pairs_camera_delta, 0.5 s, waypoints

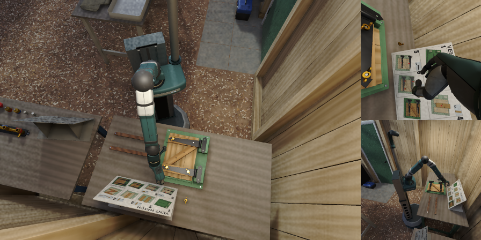R -140 341 1142, -29 51 81, 46 82 -34, 10, tips 18 29 106, 18 65 107, 7 43 74. Base. Camera 2198, -1 -38 -92

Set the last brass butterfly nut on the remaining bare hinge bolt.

position x=+133 y=+48 z=+10 rotation rx=-0.1 ry=-4.1 rz=-10.3 grip=-1 thumb thumb_x=+0 thumb_y=-1 thumb_z=+0 index index_x=+0 index_y=+0 index_z=+0 middle middle_x=+0 middle_y=+0 middle_z=+0 | base forward=+0 left=+0 turn_left=+0.0
